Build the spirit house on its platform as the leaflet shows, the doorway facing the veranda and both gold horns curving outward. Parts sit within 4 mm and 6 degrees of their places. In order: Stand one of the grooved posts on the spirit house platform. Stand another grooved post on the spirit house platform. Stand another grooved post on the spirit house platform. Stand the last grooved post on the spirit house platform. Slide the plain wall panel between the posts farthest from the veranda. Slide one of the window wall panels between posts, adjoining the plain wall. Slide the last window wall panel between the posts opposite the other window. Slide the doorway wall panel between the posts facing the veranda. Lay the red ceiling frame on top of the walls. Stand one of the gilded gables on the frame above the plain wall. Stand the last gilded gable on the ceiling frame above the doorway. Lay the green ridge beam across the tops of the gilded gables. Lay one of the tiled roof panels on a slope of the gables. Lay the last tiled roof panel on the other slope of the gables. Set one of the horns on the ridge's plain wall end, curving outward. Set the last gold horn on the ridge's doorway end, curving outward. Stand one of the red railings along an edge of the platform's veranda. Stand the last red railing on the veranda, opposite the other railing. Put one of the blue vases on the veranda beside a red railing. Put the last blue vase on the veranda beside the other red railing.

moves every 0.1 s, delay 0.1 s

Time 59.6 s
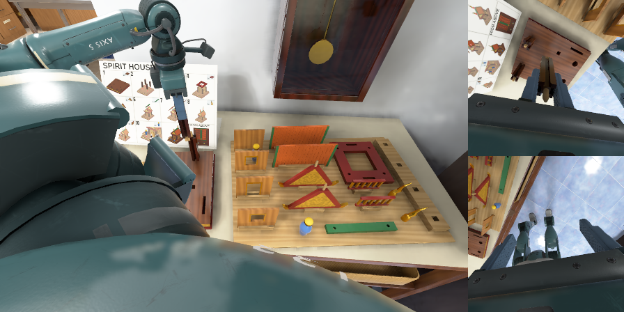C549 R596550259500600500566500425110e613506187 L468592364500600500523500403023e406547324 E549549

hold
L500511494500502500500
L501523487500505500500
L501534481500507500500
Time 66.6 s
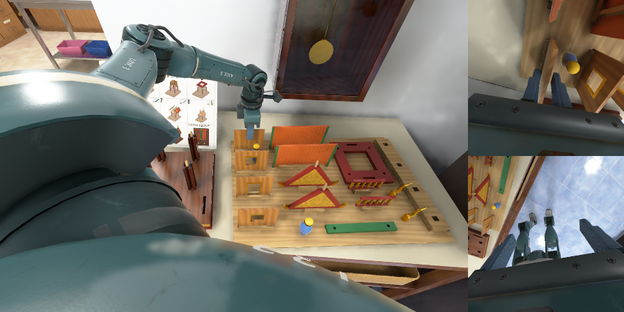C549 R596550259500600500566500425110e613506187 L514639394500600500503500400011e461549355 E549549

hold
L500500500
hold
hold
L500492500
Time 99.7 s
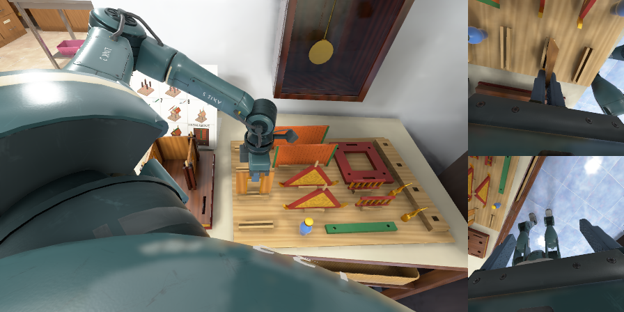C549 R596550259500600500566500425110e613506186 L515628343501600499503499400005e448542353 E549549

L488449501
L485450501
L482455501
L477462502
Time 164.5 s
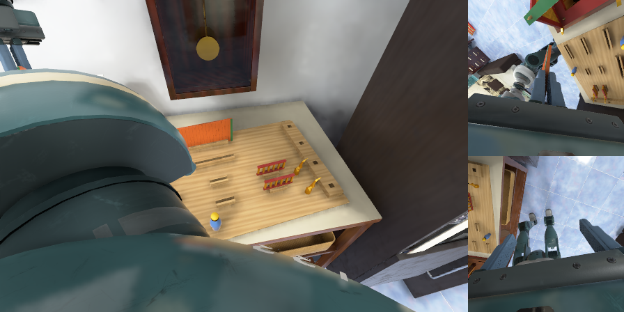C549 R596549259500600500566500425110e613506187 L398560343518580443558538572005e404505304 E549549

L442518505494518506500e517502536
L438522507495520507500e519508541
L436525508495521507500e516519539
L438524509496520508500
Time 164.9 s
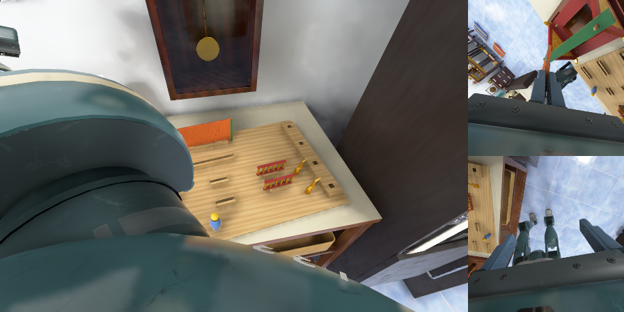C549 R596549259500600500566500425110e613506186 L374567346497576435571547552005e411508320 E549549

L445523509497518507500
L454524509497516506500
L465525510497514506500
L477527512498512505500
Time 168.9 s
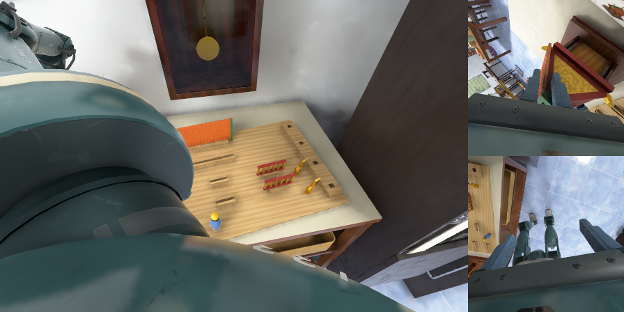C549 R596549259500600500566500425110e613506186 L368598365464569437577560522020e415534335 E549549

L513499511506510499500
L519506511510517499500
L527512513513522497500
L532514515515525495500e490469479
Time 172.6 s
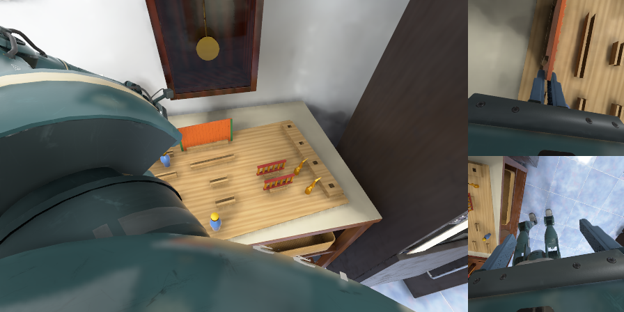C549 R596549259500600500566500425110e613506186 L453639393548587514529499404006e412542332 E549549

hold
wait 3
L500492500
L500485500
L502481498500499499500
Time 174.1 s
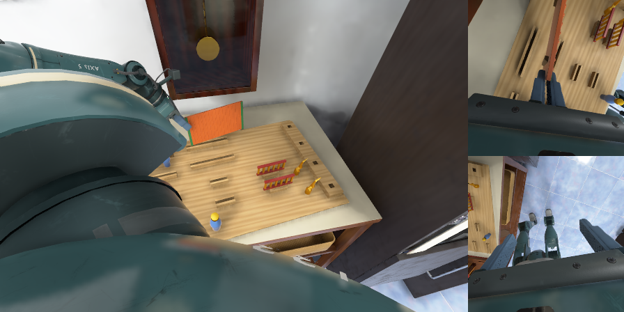C549 R596549259500600500566500425110e613506186 L469616381551585511548482414005e403533320 E549549

L541456470489485492500
L541457470490485491500
L540458471490485491500e496492491
L536461474491487492500e497496494
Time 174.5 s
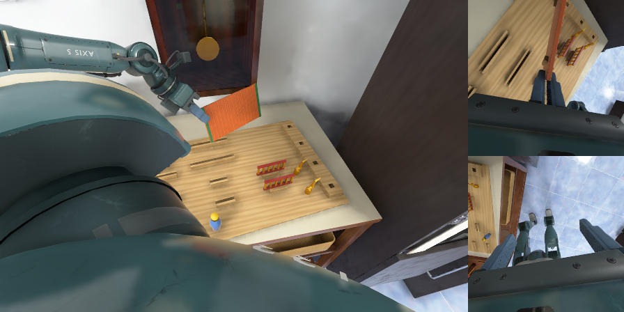C549 R596549259500600500566500425110e613506186 L486598368557581511562466429005e401528316 E549549

L532465477492488492500
L528470481494490493500
L523477484495492494500
L514486490497495496500
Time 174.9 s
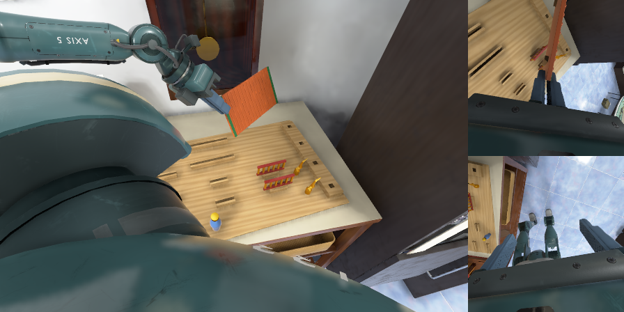C549 R596549259500600500566500425110e613506187 L499584359563577513569453444005e401526315 E549549

hold
hold
hold
hold
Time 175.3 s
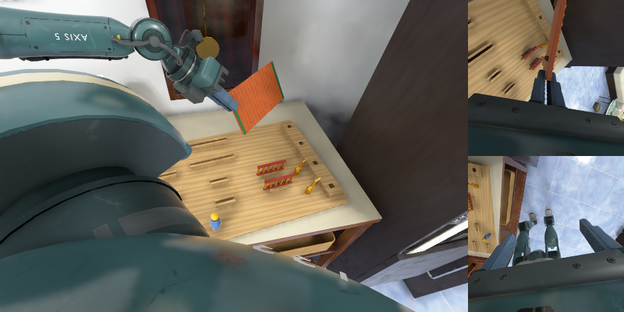C549 R596549259500600500566500425110e613506186 L501582357564575513569450447005e401526315 E549549

B500500501
B500500506
B500500516
B500500528
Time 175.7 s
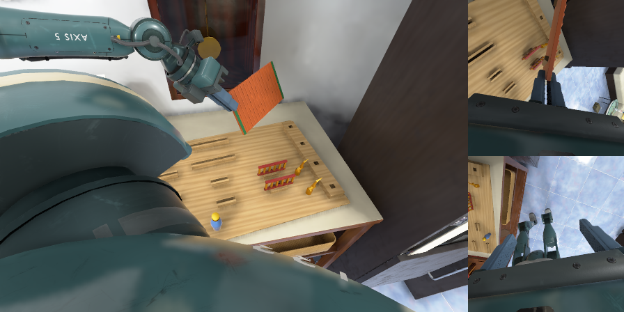C549 R596549259500600500566500425110e613506187 L501582358564576513569451447005e401526315 E549549

L500499500501500499500 B500500540
B500500550
B500500559
B499501568
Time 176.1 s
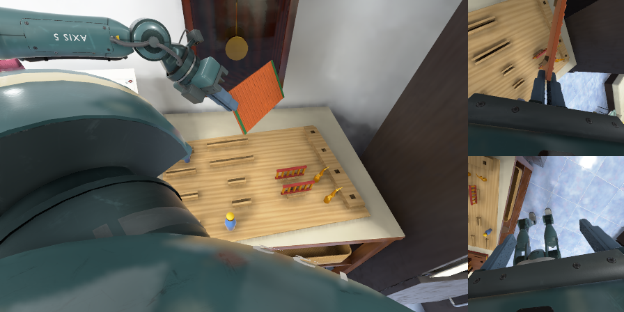C549 R596549259500600500566500425110e613506187 L501582357565575514569450447005e401526315 E549549

B499501574
B500500578
B500500580
B500500581
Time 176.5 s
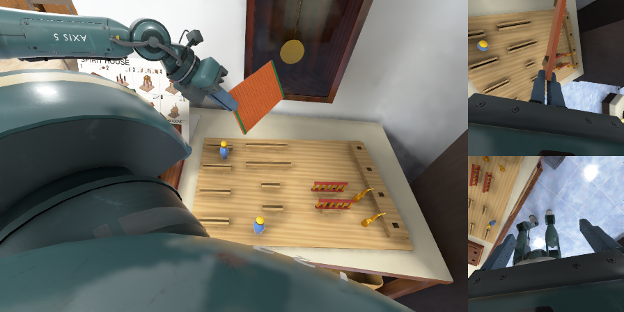C549 R596549259500600500566500425110e613506187 L501582357565575514569450447005e401526315 E549549

L500500500 B500500580
B500500578
B499501573
B499501567
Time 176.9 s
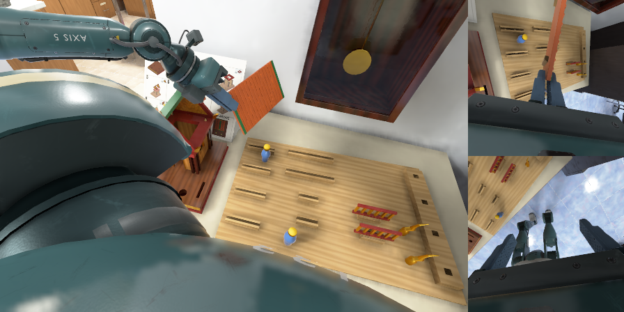C549 R596549259500600500566500425110e613506187 L501582357565575514569450447005e401526315 E549549

B500500558
B500500549
B500500539
B500500527
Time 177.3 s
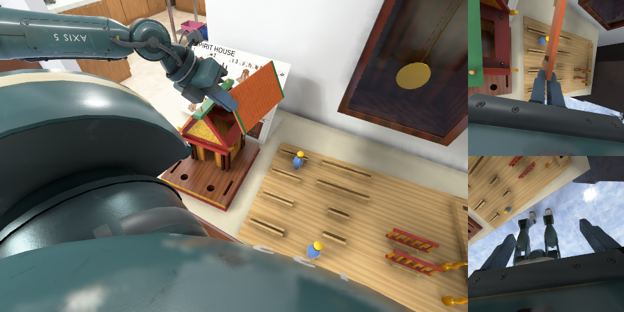C549 R596549259500600500566500425110e613506187 L501582357565575514569450447005e401526315 E549549

B500500515
hold
hold
hold
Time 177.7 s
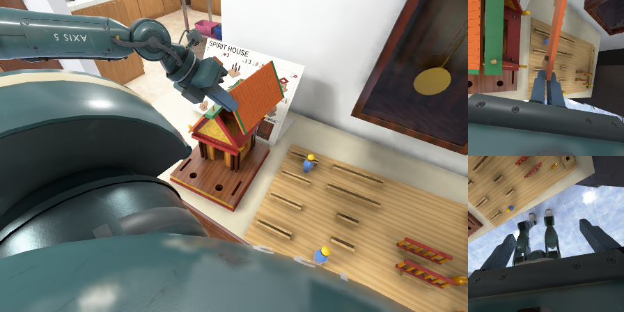C549 R596549259500600500566500425110e613506187 L501582357565575514569450447005e401526315 E549549

L500500500500500500500
hold
hold
L500510500499497498500
L499520500497494496500
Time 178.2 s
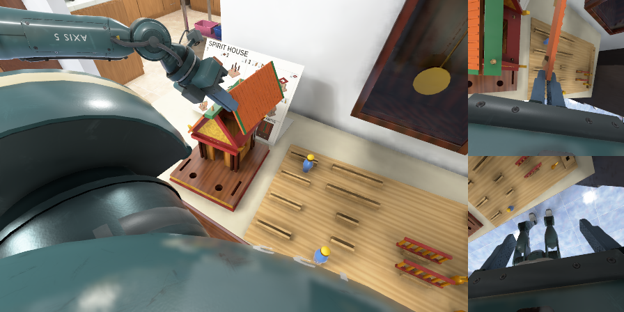C549 R596549259500600500566500425110e613506186 L501583358565575514569450448005e401526315 E549549

L499526500497492495500
L499526501497492494500
L500524500497493495500
L499519501498495496500
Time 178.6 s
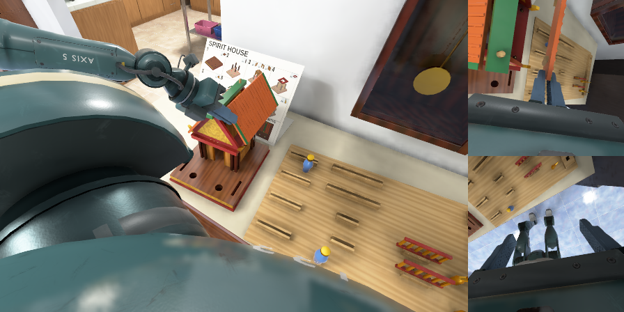C549 R596549259500600500566500425110e613506186 L501594358569570518570442459005e402525317 E549549

L495514502499497498500
L492510504
L494506503
hold
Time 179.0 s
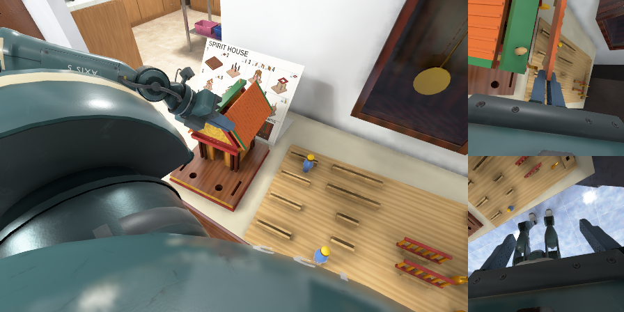C549 R596549259500600500566500425110e613506186 L499599359570569519570440461005e402526317 E549549

hold
L500499500
hold
L499501501500499500500
L498504502
L497505503
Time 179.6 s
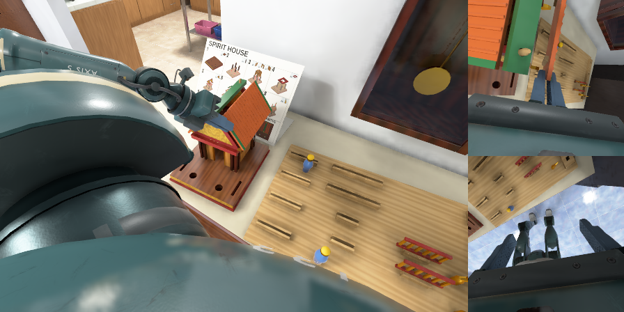C549 R596549259500600500566500425110e613506186 L498599359569570519571440462005e403526317 E549549

L497504503
L496503502
L496503502
L496503502
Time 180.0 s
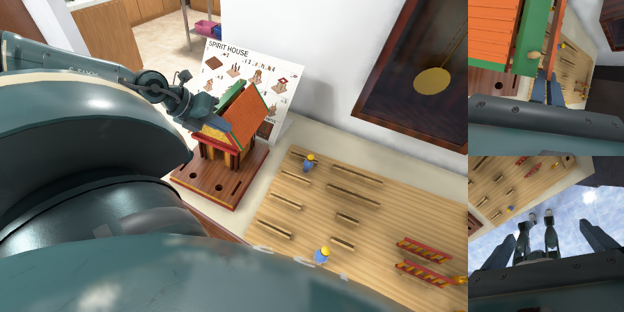C549 R596549259500600500566500425110e613506186 L497601360569570519571440462005e402527317 E549549

L496503503
L495503502
L495504503
L496504502
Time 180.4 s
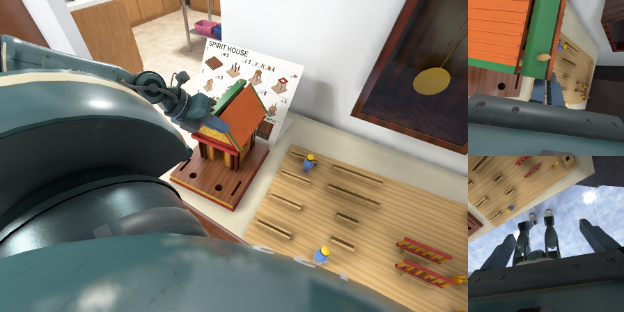C549 R596549259500600500566500425110e613506186 L495602361569569519571440462005e402528316 E549549

L497503502
L497502501
hold
hold
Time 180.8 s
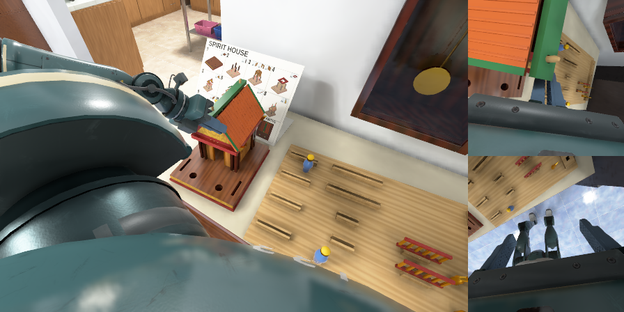C549 R596549259500600500566500425110e613506186 L494603362569569520570440462005e401528316 E549549

L500500500500500500515
hold
hold
hold
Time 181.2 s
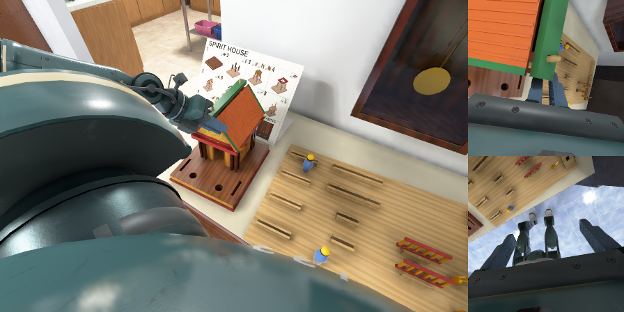C549 R596549259500600500566500425110e613506186 L494603362570569519570440462020e401529316 E549549

hold
L495496499
L488489497
L485485495
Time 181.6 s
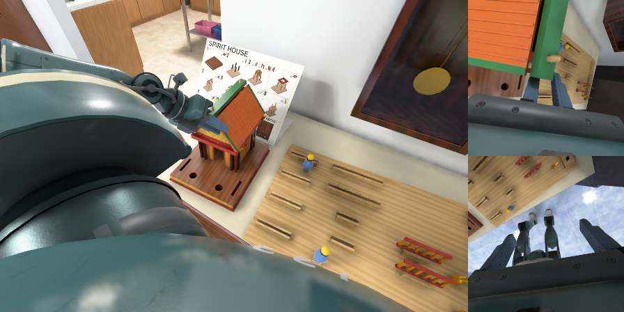C549 R596549259500600500566500425110e613506186 L493602361569569519570440462020e400528313 E549549

L486485494500500501500
L493490491500502502500
L503496485499505503520
L513501475499508505500e503494505
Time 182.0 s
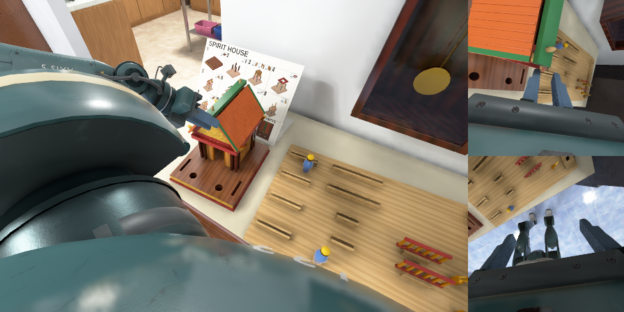C549 R596549259500600500566500425110e613506187 L488597358569570518571441461020e398526307 E549549

L519502467499510506500
L525504462498512508500
L530506461498513509500
L534509465499514509500
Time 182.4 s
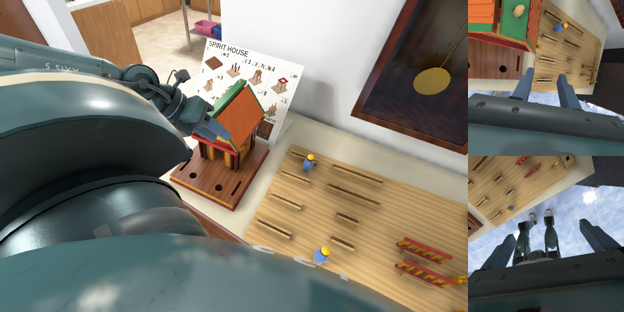C549 R596549259500600500566500425110e613506187 L497598344563578507570448451040e402523316 E549549

L536511470500514508500
L539514477500513508500
L541516484500513509500
L544518491501514509500
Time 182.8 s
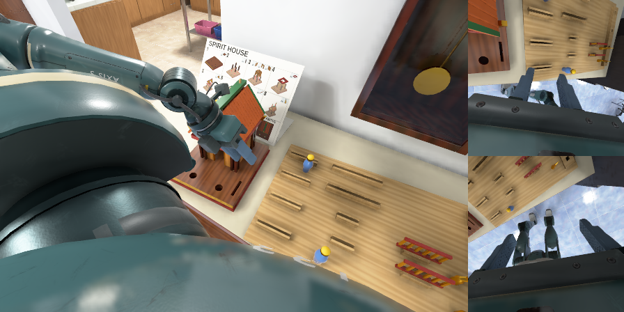C549 R596549259500600500566500425110e613506187 L512603333553585495565456438040e415536334 E549549

L546521496502514509500
L547523501503515509500e562545533
L546523504503515510500
L542521506503514509500
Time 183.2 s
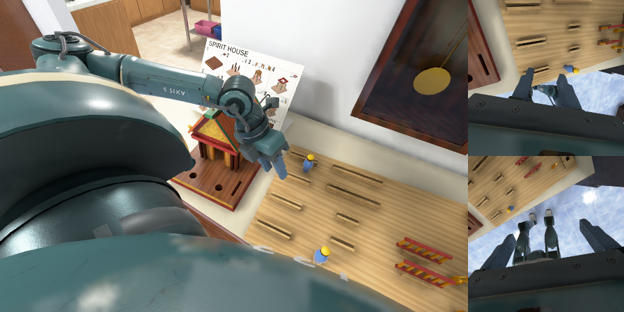C549 R596549259500600500566500425110e613506186 L531613332539591488555466424040e440555348 E549549

L535518505503512507500
L523512504502508504500
L510506501501503502500
L502501500
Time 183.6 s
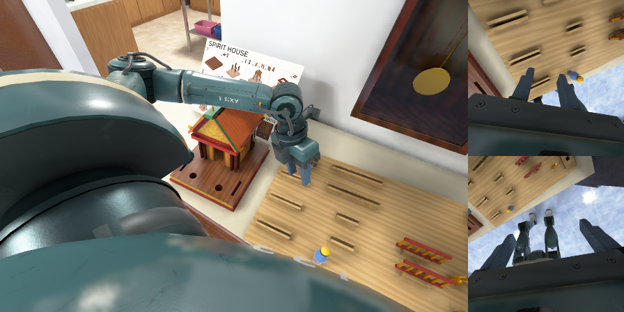C549 R596549259500600500566500425110e613506186 L543619335528595486546473415040e454562351 E549549

hold
hold
B500499496
B501498485
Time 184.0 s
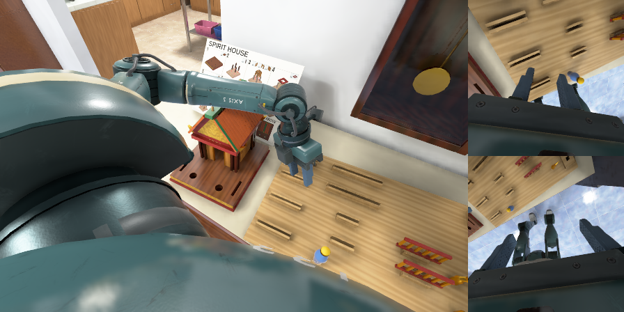C549 R596549259500600500566500425110e613506186 L544619334528595486546474415040e455562351 E549549

B502495470
B504493455
B505491442
B505489433
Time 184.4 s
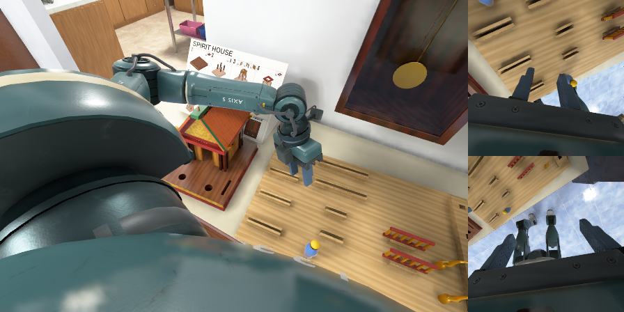C549 R596549259500600500566500424110e613506183 L544619334528595486546474415040e458562352 E549549

B505488427
B505488424
B505488425
B505489429
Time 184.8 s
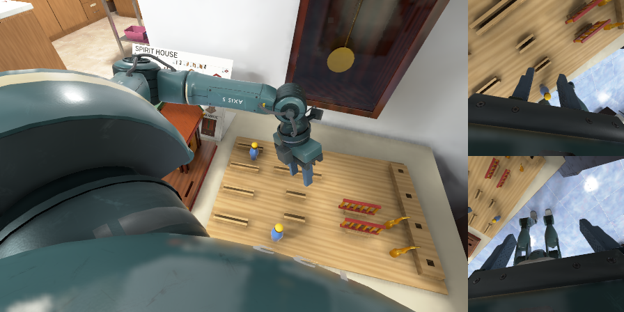C549 R596549259500600500566500424110e612506183 L544619334528595486546474415040e458562352 E549549

B505490436
B504491447
B503493460
B502496474
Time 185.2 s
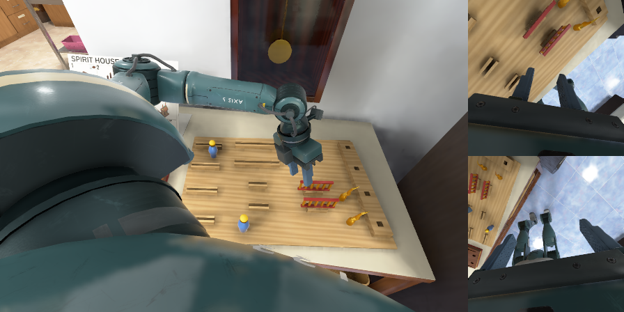C549 R596549259500600500566500425110e613506185 L544619334528595486547474415040e456562352 E549549

B501499488
hold
hold
hold
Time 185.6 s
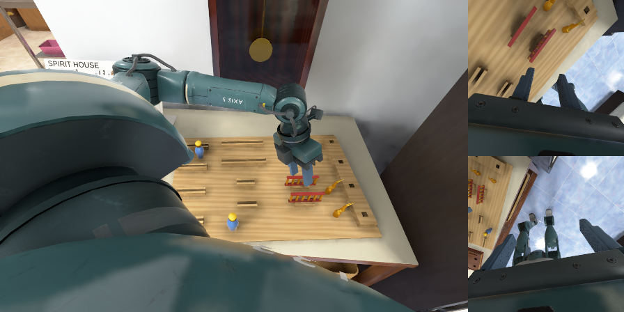C549 R596549259500600500566500425110e613506186 L544619334528595486547474415040e454561351 E549549

hold
L511505497501504503500
L522510494503509505500
L533514490505514507500
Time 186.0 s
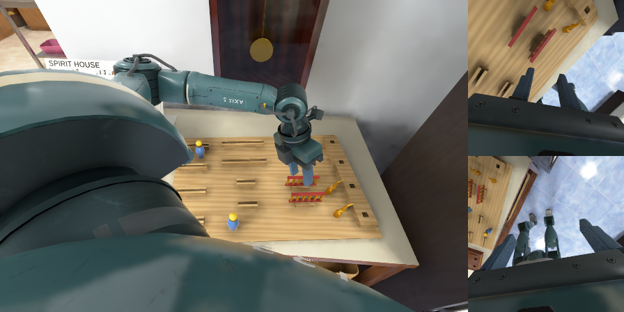C549 R597549259500600500566500425110e613506186 L547621334525596486544476414040e462564352 E549549

L538516489506516509500
L543517489507518509500
L543517490508518509500
L538516490508516507500
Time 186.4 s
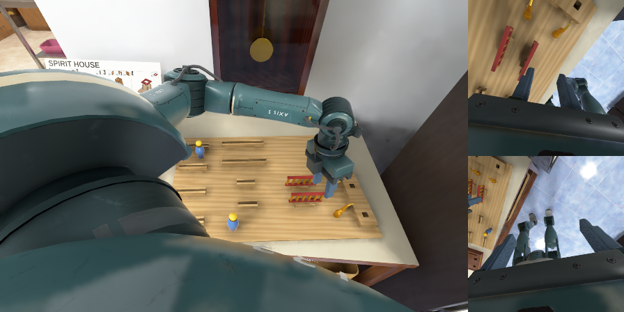C549 R596549259500600500566500425110e613506186 L563627330511599490524488404040e487567348 E549549

L533513492507514506500
L526510494506511504500
L521508496505508503500
L512511498503505501500
